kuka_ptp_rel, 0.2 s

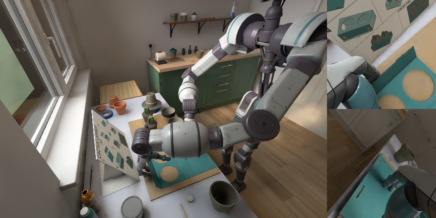R joints 45 34 -67 109 45 -49 -35, 529 49 30, 35 1 -94, -3 100 0, 119, tips 21 -14 152, 29 130 154, 6 130 154. L joints 68 20 -53 52 59 -88 13, 778 165 86, -64 -1 -77, -75 20 63, 119, tips 21 14 152, 30 -128 154, 6 -130 155. Torso joints 544. Base. Camera 886 656 760, -26 -80 -55, -94 34 -5

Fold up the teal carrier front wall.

R: PTP_REL {A1 -0.03, A2 -0.18, A3 -0.12, A4 -0.57, A5 0.08, A6 0.33, A7 -0.28}
L: PTP_REL {A1 -0.62, A2 1.07, A3 0.94, A4 1.69, A5 1.19, A6 -0.32, A7 -1.05}
L: GRIP(118.8)
